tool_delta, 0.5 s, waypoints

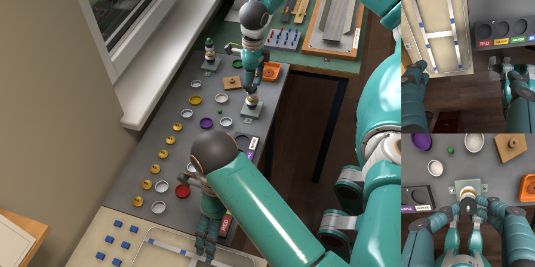R 81 719 772, 0 100 0, 38 0 93, 24, tips 0 -22 145, 12 19 146, -12 20 146. L -24 659 311, 0 100 0, 50 0 86, 126, tips 0 75 145, 12 -74 147, -12 -74 147. Base. Camera 834, -8 77 64, 99 11 0

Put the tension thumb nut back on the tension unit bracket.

R500500500500500442501t500501500i500501500m500500500 L500500500 B500500500
